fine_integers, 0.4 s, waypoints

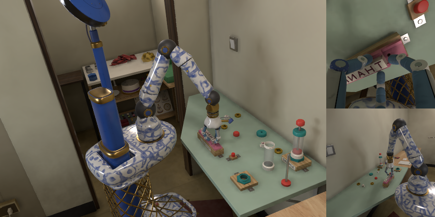R 292 -259 73, 1 4 -100, -98 -21 -2, 35, tips 0 -26 146, 21 12 146, -22 13 146. Camera -607 -1179 980, 48 74 -47, 79 -60 -13
29216,-25868,7292,-24160,19446,290,3525,0,-2622,14636,2135,1246,14582,-2222,1339,14648

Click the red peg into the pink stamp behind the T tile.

29729,-31743,9178,-24311,19557,142,3930,0,-2777,14634,2444,1429,14652,-2411,1379,14648
